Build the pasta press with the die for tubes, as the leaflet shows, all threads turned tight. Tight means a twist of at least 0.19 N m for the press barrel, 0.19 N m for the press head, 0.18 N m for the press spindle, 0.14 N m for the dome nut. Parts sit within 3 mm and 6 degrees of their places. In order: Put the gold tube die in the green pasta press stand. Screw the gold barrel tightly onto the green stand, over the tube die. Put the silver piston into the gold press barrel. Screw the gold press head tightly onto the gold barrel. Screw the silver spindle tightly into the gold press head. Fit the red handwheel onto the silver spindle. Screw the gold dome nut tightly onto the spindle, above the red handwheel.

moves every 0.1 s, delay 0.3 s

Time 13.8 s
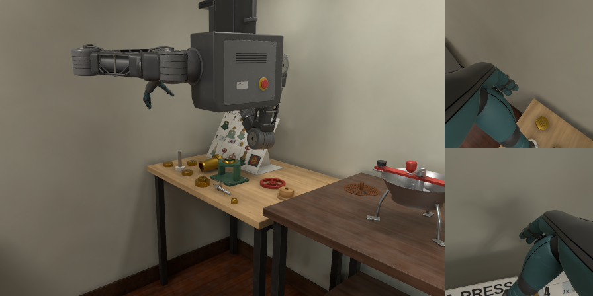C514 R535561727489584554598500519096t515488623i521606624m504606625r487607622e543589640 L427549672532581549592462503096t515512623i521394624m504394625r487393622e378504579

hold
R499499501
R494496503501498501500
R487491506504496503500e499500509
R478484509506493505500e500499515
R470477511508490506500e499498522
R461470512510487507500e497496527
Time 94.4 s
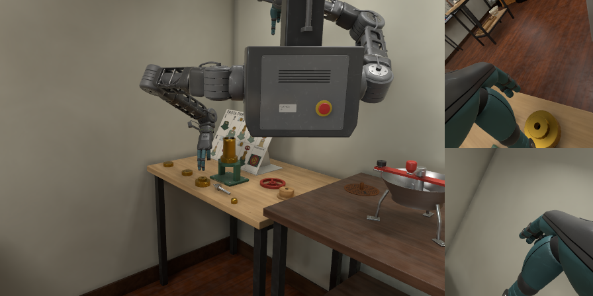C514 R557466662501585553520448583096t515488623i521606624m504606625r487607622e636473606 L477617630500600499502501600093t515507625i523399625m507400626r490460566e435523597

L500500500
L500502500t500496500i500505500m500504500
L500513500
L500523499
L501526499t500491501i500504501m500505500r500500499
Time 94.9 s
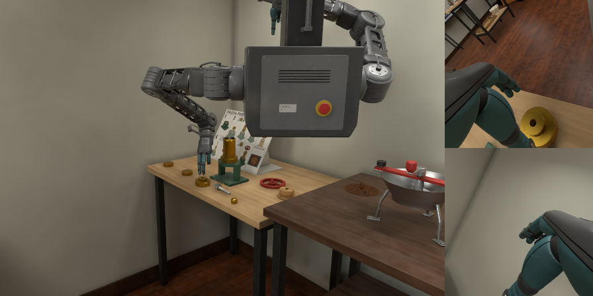C514 R557466662501585553520448583096t515488623i521606624m504606625r487607622e636473606 L477621630500600499502501600093t515507625i523399625m507400626r490460566e436524598

L500524499t499500500i501500500m500500499r500500501
L500520500t500501500i500499500m500499500
L500516500m500498500r500500501
L500509500
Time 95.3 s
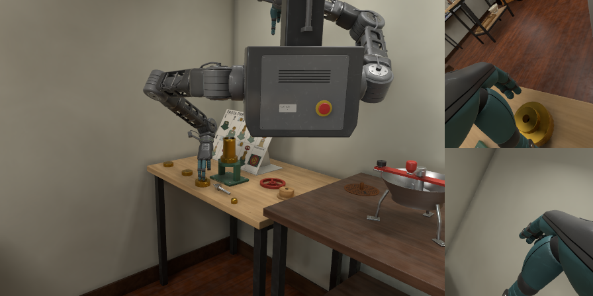C514 R557466662501585553520448583096t515488623i521606624m504606625r487607622e636473606 L478629630500600499502501600083t515502625i523404626m506404626r490460566e438528600

hold
hold
Lt500496500i500505500m500506500
Lt500490500i500511500m500512500
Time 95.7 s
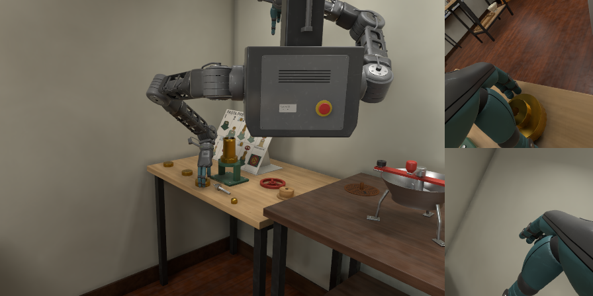C514 R557466662501585553520448583096t515488623i521606624m504606625r487607622e636473606 L478636630500600499502501600084t515503625i523404626m506404625r490460567e440531601

Lm500512500
Lt500491500i500510500m500505500
Lt500498500i500503500
Lt500496500m500504499r500500499
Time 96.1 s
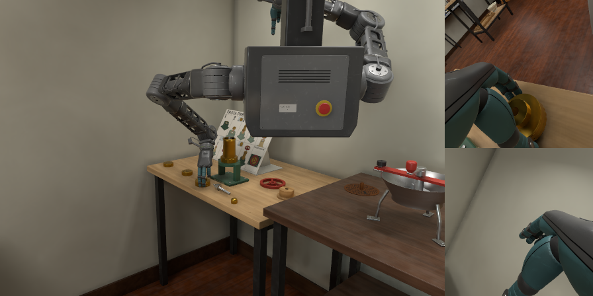C514 R557466662501585553520448583096t515488623i521606624m504606625r487607622e636473606 L478636630500600499502500600070t515496625i523411626m506412625r490460567e440531601

Lt501478498i499510499m500513498r500500497
Lt502461493i499519498m499520495
L500499500t503456490i499521497m499522495r500500497
L500492500t504455489i498523497m499524494r500500497
L500485500i498524496
L500482501r500500497
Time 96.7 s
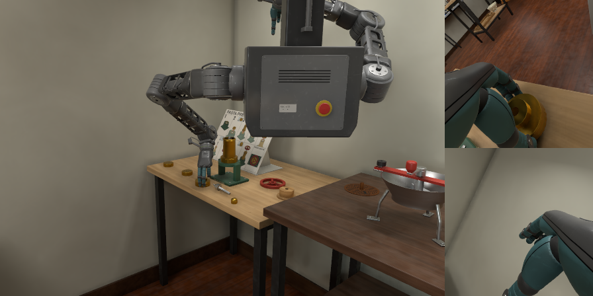C514 R557466662501585553520448583096t515488623i521606624m504606625r487607622e636473606 L478636630500600500502500600061t515492625i524416625m506416625r490460564e440531601

L500482501t502459490i498522497m500522495r500500497
L500488500t501465493i499518498m501518496
Lt500472496i499514499m501515498r500499497
Lt500478497i499511499m501512498
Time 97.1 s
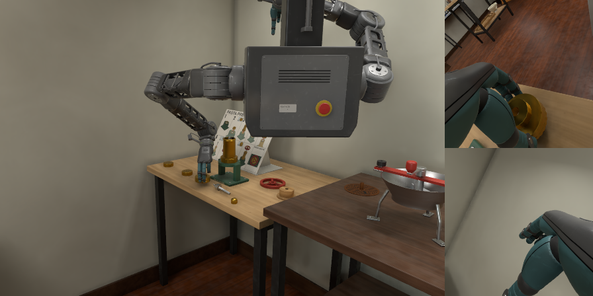C514 R557466662501585553520448583096t515488623i521606624m504606625r487607622e636473606 L478630630500600500502500600060t516492625i524416625m505417625r490460560e439529600

Lt500482498i499509499m500510498r500499498
Lt500487499i499506500m500508499
L500493500t500495500i500502500m500503500r500500501
L500485500t500500501i500499500m500499500
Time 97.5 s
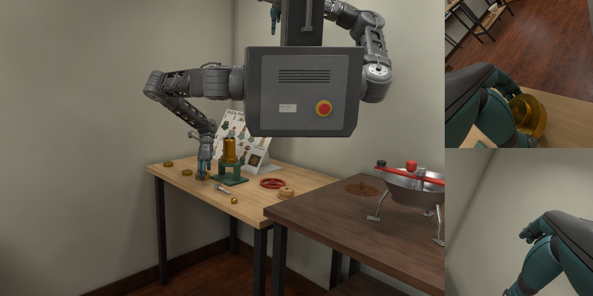C514 R557466662501585553520448583096t515488623i521606624m504606625r487607622e636473606 L478628630500600500502500600061t515492625i524416625m506416626r490459557e438528599

L500481501t500502500i500497500m500497500
L500483501t500504500i500495500m500495500
L500491500t500514499i500484500m500484500r500501504
Li500486500r500501505
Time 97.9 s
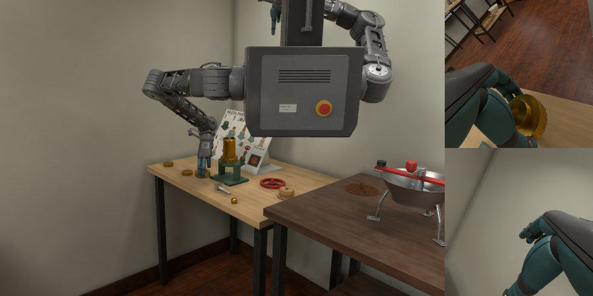C514 R557466662501585553520448583096t515488623i521606624m504606625r487607622e636473606 L478624630500600500502500600065t515495625i524415625m506415626r490459558e437527598

L500500500r500501506
Lt500502500m500497499r500500504
Lr500500503
hold
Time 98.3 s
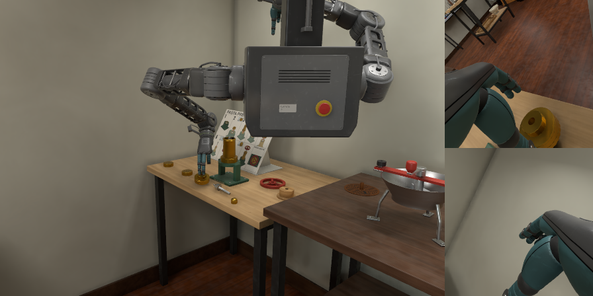C514 R557466662501585553520448583096t515488623i521606624m504606625r487607622e636473606 L478621630500600500502500600092t515507624i524399626m507401626r490460562e436525597

hold
hold
hold
L499493505e502494503
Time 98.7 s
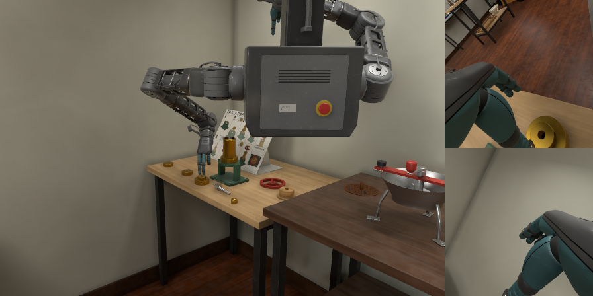C514 R557466662501585553520448583096t515488623i521606624m504606625r487607622e636473606 L478621630500600499502501600093t515507624i524399625m507399625r490460565e436525597

L498487510
L497489512
L497496510
L499505506
L500510503
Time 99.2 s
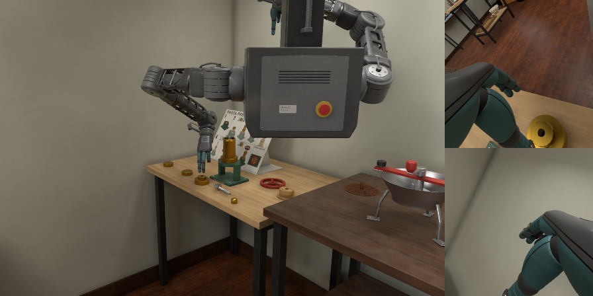C514 R557466662501585553520448583096t515488623i521606624m504606625r487607622e636473606 L477618632500600500502500600093t515507624i524399625m507399625r490460566e436523598

L500508500
hold
hold
hold
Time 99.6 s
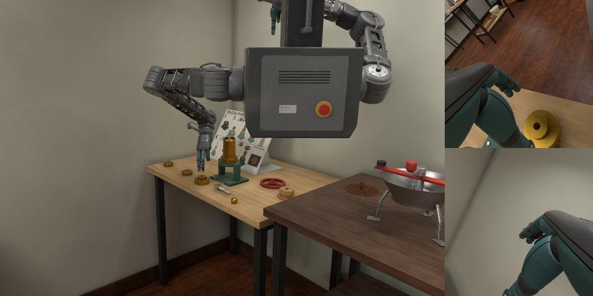C514 R557466662501585553520448583096t515488623i521606624m504606625r487607622e636473606 L477619635500600499502501600093t515507624i524399625m507399625r490460566e438524600

L500513501t500495500i500505500m500504500
L499526502t500489502i500505501m500506500
L500529501t500496500i500504500m500504500
L500525501t500486501i499506501m500508500r500500499
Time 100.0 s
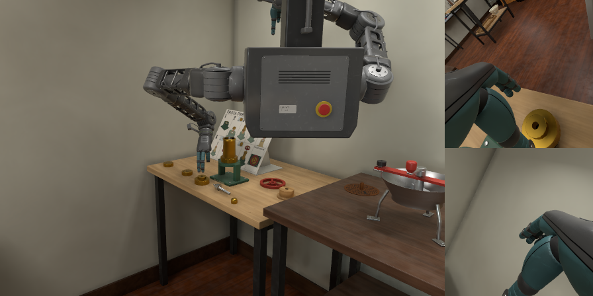C514 R557466662501585553520448583096t515488623i521606624m504606625r487607622e636473606 L476620635500600500502500600093t515507624i524399625m507399625r490460566e438524600

L499521501t500503499i500500499m500499500r500500501
L500517500
L500510500m500496500r500500501
Li500499500
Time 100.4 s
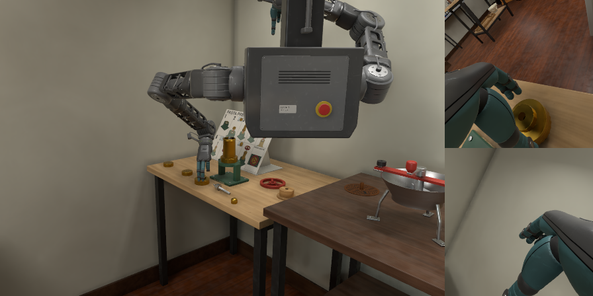C514 R557466662501585553520448583096t515488623i521606624m504606625r487607622e636473606 L476632635500600499502501600074t515496626i523406626m506407625r490460565e441530603

hold
Lt500495500i500507500m500506500
Lt500489500i500512500m500512500
Lt500489500i500512500m500512500
Lt500490500i500505500m500505500
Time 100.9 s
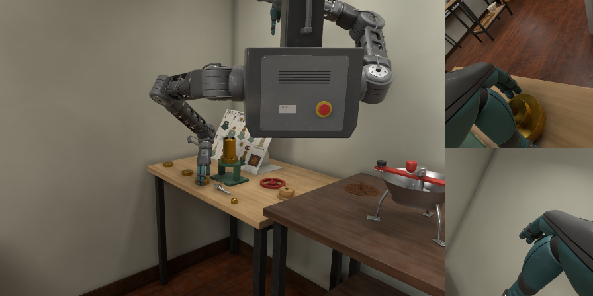C514 R557466662501585553520448583096t515488623i521606624m504606625r487607622e636473606 L476635636500600499502501600084t515502625i524404625m506404625r490460566e443532603

Lt500501500i500501500
Lt501485499i499508500m500507499r500500498
Lt502468496i499517499m499516497r500500497
Lt503455490i498523497m499522495
L500499500r500500497
L500493500t504455488i498525496m500523494r500500497
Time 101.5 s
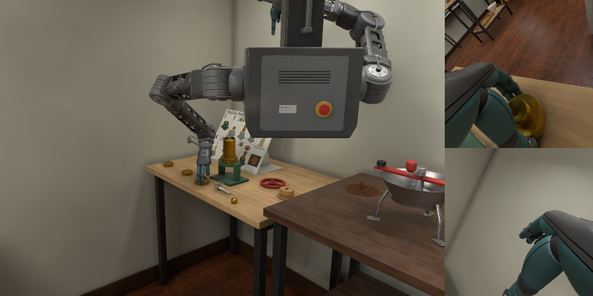C514 R557466662501585553520448583096t515488623i521606624m504606625r487607622e636473606 L476635635500600499502501600064t515493625i524414625m506414625r490460566e443532603

L500486500
L500482501t504457489i498524496m500522495r500500497
L500482501t503463492i498520497m500519496
L500488500t502470495i499517498m500516497r500499497
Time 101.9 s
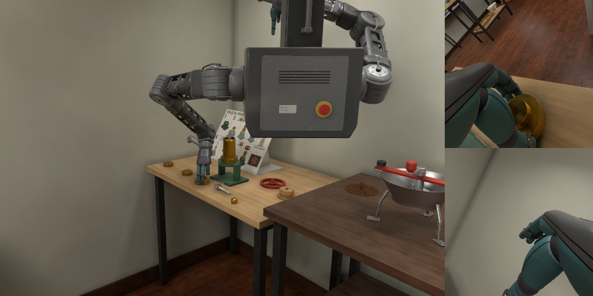C514 R557466662501585553520448583096t515488623i521606624m504606625r487607622e636473606 L476635635500600499502501600061t515491625i524415625m506415625r490460562e442532603

L500495500t501479497i499512499m500511498r500499497
Lt501485499i499509500m500508499
Lt501488499i499507499m500506499r500499498
Lt501491500i499505500m500504500r500499499
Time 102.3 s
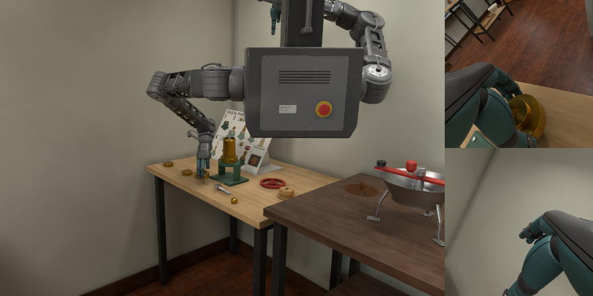C514 R557466662501585553520448583096t515488623i521606624m504606625r487607622e636473606 L476628636500600500502500600061t515492625i524416625m506416625r490459559e440529602

L500492500t500496500i500502500m500502500r500500501
L500485500t499500500i500499500m500499500
L499482501t500502500i500497500m500497500e496489497
L500484501t500504500i500495500m500495500
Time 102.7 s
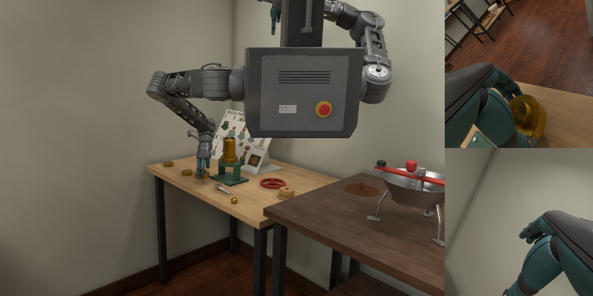C514 R557466662501585553520448583096t515488623i521606624m504606625r487607622e636473606 L476628635500600499502500600063t515493624i524416625m506416625r490458556e440529602

L500490500t500515499i500484500m500484500r500501504
Li500487500m500487500r500501506
Lt500509500
Lr500500505
